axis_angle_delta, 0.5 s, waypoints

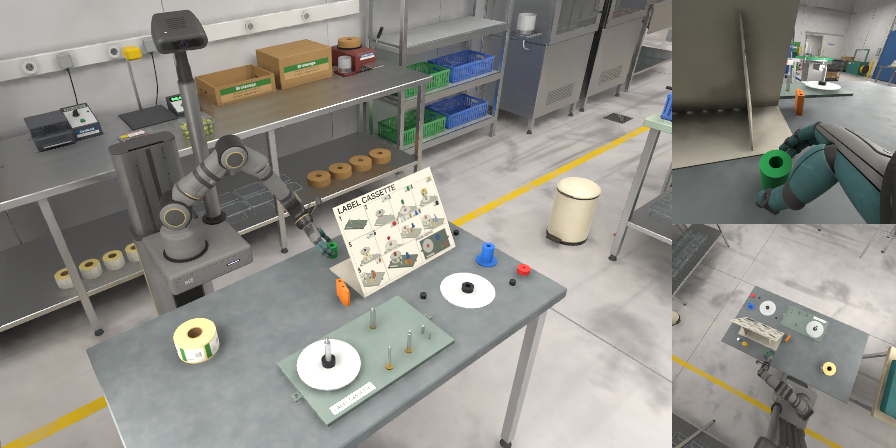R 295 430 35, 37 55 -75, 83 -56 0, 53, tips 13 7 104, 18 72 106, 4 72 105. Base. Camera 1472 -340 1062, -69 47 -55, 58 81 -4

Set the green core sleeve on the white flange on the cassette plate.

position: 0.0 0.0 0.0; rotation: 0.87 -0.41 -0.29 0.2; gripper: 1.8; thumb: 0.0 1.5 0.0; index: 0.0 -1.5 0.0; middle: 0.0 -1.5 0.0
base: 0.0 0.1 0.0
